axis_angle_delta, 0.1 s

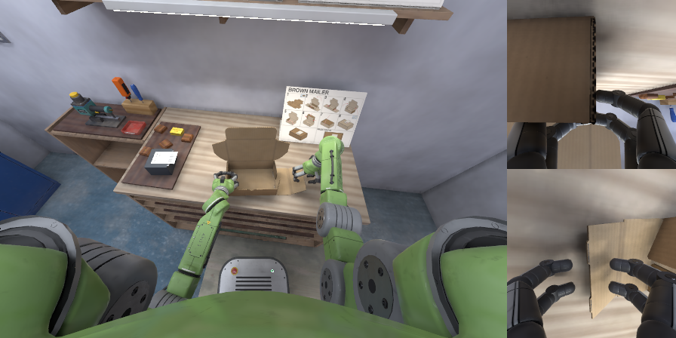R 517 -240 27, -1 21 -98, -2 98 21, 48, tips 19 -32 130, 18 32 131, -18 32 130, -18 -32 131. L 513 137 64, 84 -2 -54, 3 100 2, 5, tips 19 11 130, 18 -11 127, -18 -5 131, -18 6 131. Base. Head 0 57. Camera 82 15 772, 55 -1 -83, 0 -100 1

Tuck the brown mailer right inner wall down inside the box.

right position: 0.2 0.1 -0.4; rotation: -0.68 -0.70 -0.20 0.3; gripper: 4.8; thumb: 0.0 0.0 0.0; index: 0.0 0.0 0.0; middle: 0.0 0.0 0.0; ring: 0.0 0.0 0.0
left position: -0.2 0.1 -1.6; rotation: 0.25 0.97 -0.02 1.3; gripper: 0.0; thumb: 0.0 -0.8 -0.4; index: 0.0 0.6 -0.2; middle: 0.0 1.6 -0.9; ring: 0.0 -1.7 -1.0
base: 0.0 0.0 0.0
head: 0.0 -0.1
